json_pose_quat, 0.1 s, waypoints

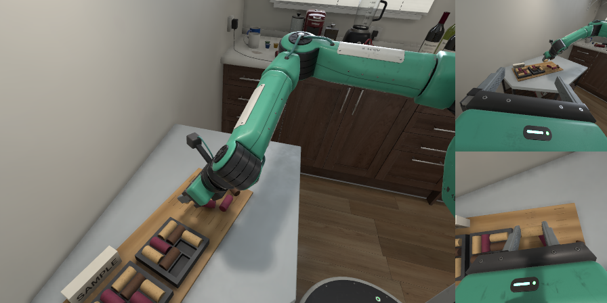R 684 -85 90, 57 -28 -77, -35 -93 9, 46. L 408 423 295, 68 -72 -13, -73 -67 -12, 110. Base. Camera 542 306 554, 10 -77 -63, -99 -16 4
{"right": {"position": [0.684, -0.085, 0.090], "rotation": [0.099, 0.928, -0.152, 0.324], "gripper": 0.046}, "left": {"position": [0.408, 0.423, 0.295], "rotation": [0.224, 0.671, -0.339, 0.620], "gripper": 0.110}, "base": [0.000, 0.000, 0.000]}

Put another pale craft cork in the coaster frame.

{"right": {"position": [0.670, -0.017, 0.090], "rotation": [0.107, 0.928, -0.150, 0.325], "gripper": 0.038}, "left": {"position": [0.408, 0.422, 0.295]}, "base": [0.000, 0.001, 0.000]}
